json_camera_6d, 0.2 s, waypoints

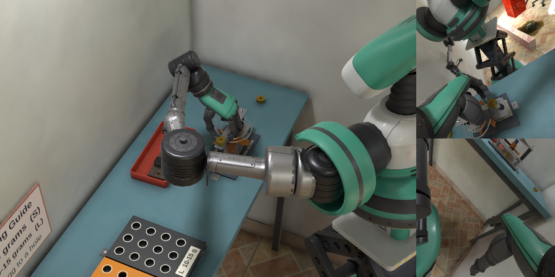R 465 98 1944, 0 71 70, -99 -12 12, 96, tips 15 -12 123, 21 106 124, 4 106 125, -12 107 122, -28 104 102. L 35 -12 1711, 0 71 70, -95 -23 23, 29, tips 15 -25 124, 23 -69 125, 6 -69 125, -10 -40 66, -22 -39 59. Base. Camera 2123, 0 -71 -70
{"right": {"position": [0.465, 0.098, 1.944], "rotation": [-0.172, 0.693, -0.700, -0.985, -0.120, 0.123], "gripper": 0.096, "thumb": [0.015, -0.012, 0.123], "index": [0.021, 0.106, 0.124], "middle": [0.004, 0.106, 0.125], "ring": [-0.012, 0.107, 0.122], "little": [-0.028, 0.104, 0.102]}, "left": {"position": [0.035, -0.012, 1.711], "rotation": [-0.325, 0.667, -0.671, -0.946, -0.228, 0.231], "gripper": 0.029, "thumb": [0.015, -0.025, 0.124], "index": [0.023, -0.069, 0.125], "middle": [0.006, -0.069, 0.125], "ring": [-0.010, -0.040, 0.066], "little": [-0.022, -0.039, 0.059]}, "base": [0.000, 0.000, 0.000]}

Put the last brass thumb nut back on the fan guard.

{"right": {"position": [0.465, 0.098, 1.944], "rotation": [-0.172, 0.693, -0.700, -0.985, -0.120, 0.123], "gripper": 0.096, "thumb": [0.015, -0.012, 0.123], "index": [0.021, 0.106, 0.124], "middle": [0.004, 0.106, 0.125], "ring": [-0.013, 0.107, 0.122], "little": [-0.028, 0.104, 0.102]}, "left": {"position": [0.041, -0.034, 1.704], "rotation": [-0.199, 0.691, -0.695, -0.980, -0.140, 0.141], "gripper": 0.029, "thumb": [0.015, -0.025, 0.124], "index": [0.023, -0.069, 0.125], "middle": [0.006, -0.069, 0.125], "ring": [-0.010, -0.040, 0.066], "little": [-0.021, -0.039, 0.059]}, "base": [0.000, 0.000, 0.000]}
